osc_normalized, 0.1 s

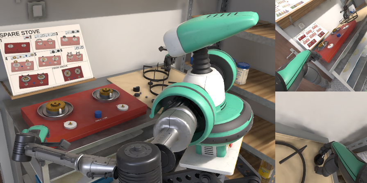R 472 -794 20, 2 1 -100, 58 -82 1, 47, tips 15 16 125, 24 78 126, 6 78 125, -10 41 66, -21 39 60. L 478 382 120, 23 -32 -92, -52 76 -39, 90, tips 15 6 125, 21 -99 126, 4 -99 125, -12 -100 122, -28 -99 104. Base. Camera -115 938 729, 38 -81 -44, -89 -44 5

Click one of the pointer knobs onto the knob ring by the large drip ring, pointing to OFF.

[0.000, 0.000, 0.000, 0.000, 0.000, 0.000, 0.22, 0.000, 0.007, -0.001, 0.000, -0.011, 0.000, 0.000, -0.008, 0.000, 0.000, 0.000, 0.000, 0.000, 0.000, 0.000, 0.000, 0.000, 0.000, 0.000, 0.000, 0.000, -0.87, 0.000, 0.000, 0.000, 0.000, 0.000, 0.000, 0.000, 0.000, 0.000, 0.000, 0.000, 0.000, 0.000, 0.000, 0.000, 0.000, 0.000, 0.000]
